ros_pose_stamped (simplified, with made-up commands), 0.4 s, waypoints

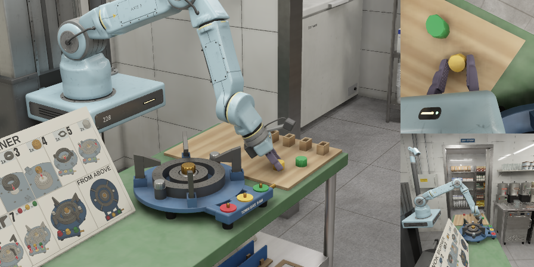R 694 64 26, 45 33 -83, 59 -81 0, 34. Base. Camera 1540 -1277 746, -59 72 -37, 78 62 -4
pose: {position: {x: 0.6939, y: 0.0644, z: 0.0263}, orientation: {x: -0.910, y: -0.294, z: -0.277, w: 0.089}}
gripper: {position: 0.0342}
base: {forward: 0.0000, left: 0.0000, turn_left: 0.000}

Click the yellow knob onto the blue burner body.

pose: {position: {x: 0.6928, y: 0.0653, z: 0.0259}, orientation: {x: -0.910, y: -0.294, z: -0.277, w: 0.089}}
gripper: {position: 0.0000}
base: {forward: 0.0000, left: 0.0001, turn_left: 0.000}
